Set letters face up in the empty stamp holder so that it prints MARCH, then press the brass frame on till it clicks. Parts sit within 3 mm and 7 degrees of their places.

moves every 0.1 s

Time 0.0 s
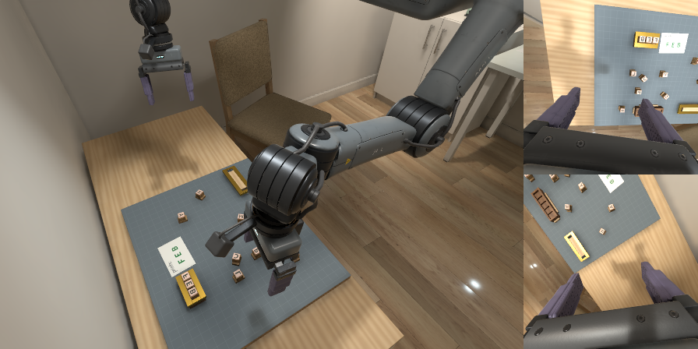C544 R438603427504598481401501485094e462519506 L497619316488599504460491591094e571585368

hold
B500499503
B499497509
B498493519
B497489529
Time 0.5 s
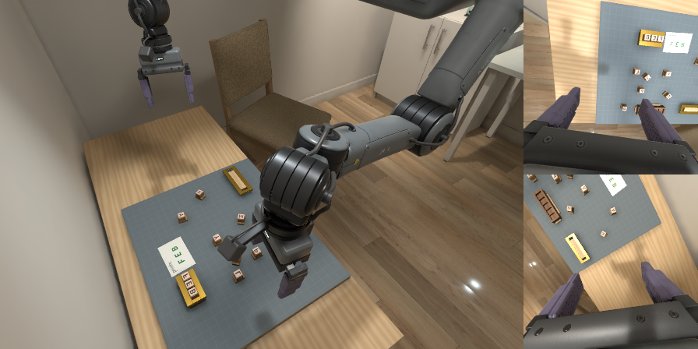C544 R438603424505598481402501482094e461519503 L501619315488599504458491590094e573585369

B496486537
B495483545
B495480553
B495478561
B494476566
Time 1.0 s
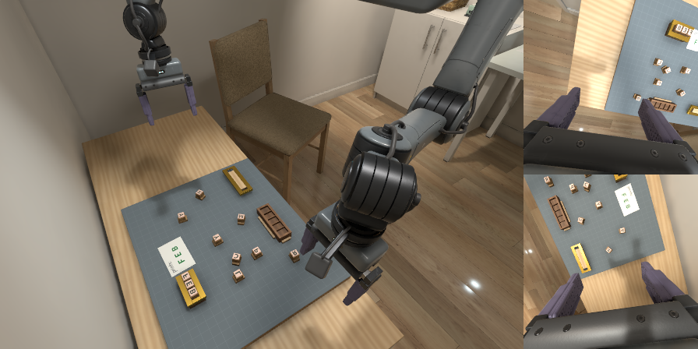C544 R444603404509598483408501462094e450519489 L528619310487599502440491579094e585585378

B494474571
B493472575
B493471577
B493471579
B494470580
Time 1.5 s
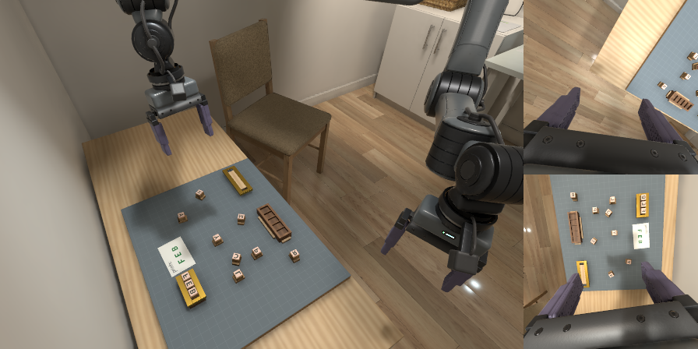C544 R457603382513598486421501439094e440519463 L562619313487599498421491561094e601585395

B494471579
B493471578
B493472575
B494474571
B495476565
